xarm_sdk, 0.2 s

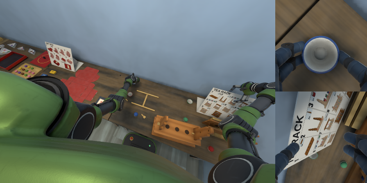R 681 -592 1070, 8 -4 -100, -92 -38 -6, 73, tips 0 -46 146, 12 45 146, -12 45 146. L 717 281 812, 34 27 -90, 60 -80 -2, 47, tips 0 32 145, 12 -33 147, -12 -31 146. Base. Camera 100 21 1720, 48 17 -86, 33 -94 0
right.set_servo_cartesian([681.4, -591.9, 1070.0, -176.6, -4.0, -68.0])
right.set_gripper_position(494)
right.move_thumb(0.0, -45.6, 145.8)
right.move_index(11.5, 45.0, 146.3)
right.move_middle(-11.5, 44.6, 146.5)
left.set_servo_cartesian([717.0, 281.0, 812.4, -178.9, -26.1, 36.1])
left.set_gripper_position(316)
left.move_thumb(0.0, 32.2, 145.3)
left.move_index(11.5, -32.6, 146.6)
left.move_middle(-11.5, -30.9, 146.5)
base.move(0.0, 0.0, 0.0)

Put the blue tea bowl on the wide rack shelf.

right.set_servo_cartesian([681.3, -591.9, 1070.0, -176.6, -4.0, -68.0])
right.set_gripper_position(499)
right.move_thumb(0.0, -45.7, 145.6)
right.move_index(11.5, 45.3, 146.3)
right.move_middle(-11.5, 45.3, 146.4)
left.set_servo_cartesian([716.4, 280.7, 827.3, -178.8, -26.1, 36.1])
left.set_gripper_position(217)
left.move_thumb(0.0, 23.2, 143.6)
left.move_index(11.5, -25.2, 145.6)
left.move_middle(-11.5, -24.0, 144.9)
base.move(0.1, 0.1, 0.0)
